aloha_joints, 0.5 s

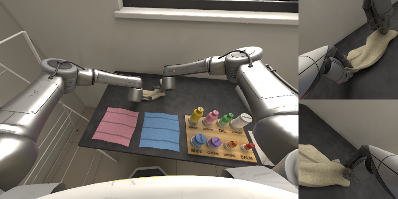R joints 77 39 -99 80 -142 48 -88, 717 -143 46, 10 0 -100, 99 -6 10, 10, tips 17 40 134, 25 66 136, 7 67 136, -12 63 132. L joints 77 28 -99 83 -148 57 -81, 665 27 27, 11 0 -99, -99 2 -11, 2, tips 18 -45 133, 26 -62 136, 6 -63 136, -11 -56 132. Torso joints 801. Base. Head -4 52. Camera 132 -6 693, 61 -4 -79, -7 -100 0
[1.337, 0.484, -1.724, 1.449, -2.587, 1.002, -1.409, 0.02, 0.018, -0.045, 0.133, 0.026, -0.062, 0.136, 0.006, -0.063, 0.136, -0.011, -0.056, 0.132, 1.336, 0.684, -1.728, 1.389, -2.482, 0.835, -1.538, 0.10, 0.017, 0.040, 0.134, 0.025, 0.066, 0.136, 0.007, 0.067, 0.136, -0.012, 0.063, 0.132, 0.801, 0.000, 0.000, 0.000, -0.069, 0.908]

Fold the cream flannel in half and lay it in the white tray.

[1.337, 0.484, -1.724, 1.449, -2.587, 1.002, -1.409, 0.00, 0.019, -0.057, 0.128, 0.023, -0.051, 0.132, 0.006, -0.058, 0.133, -0.011, -0.056, 0.132, 1.338, 0.677, -1.728, 1.359, -2.467, 0.817, -1.558, 0.50, 0.013, 0.016, 0.134, 0.024, 0.085, 0.135, 0.007, 0.084, 0.135, -0.012, 0.086, 0.131, 0.801, 0.000, 0.000, 0.000, -0.069, 0.908]
